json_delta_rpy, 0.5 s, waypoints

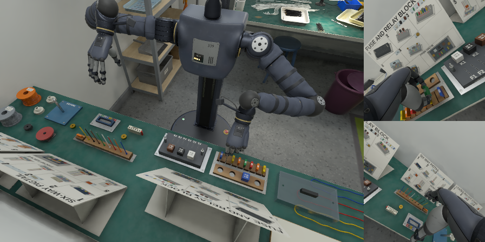R 439 -289 326, 0 0 -100, 100 0 0, 96, tips 15 -12 123, 21 106 124, 4 106 125, -13 107 122, -28 104 102. L 470 229 97, 0 0 -100, -100 0 0, 11, tips 15 -29 124, 15 -68 125, 7 -43 66, -10 -41 58, -21 -39 53. Base. Camera 905 204 796, -57 -24 -79, -37 93 -2

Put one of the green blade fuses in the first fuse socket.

{"right": {"position": {"x": 0.3, "y": -0.3, "z": -0.4}, "rotation": {"roll": 0.0, "pitch": 0.1, "yaw": 0.0}}, "left": {"position": {"x": 3.1, "y": -91.7, "z": 15.2}, "rotation": {"roll": 0.0, "pitch": 0.2, "yaw": -0.1}, "grip": 0.00, "thumb": {"thumb_x": 1.6, "thumb_y": -15.3, "thumb_z": -4.2}, "index": {"index_x": 2.4, "index_y": 15.6, "index_z": -4.5}, "middle": {"middle_x": 0.0, "middle_y": -1.3, "middle_z": -3.9}, "ring": {"ring_x": -0.9, "ring_y": -1.4, "ring_z": -2.0}, "little": {"little_x": -0.1, "little_y": -1.9, "little_z": -2.0}}, "base": {"forward": 0.1, "left": 0.0, "turn_left": 0.0}}
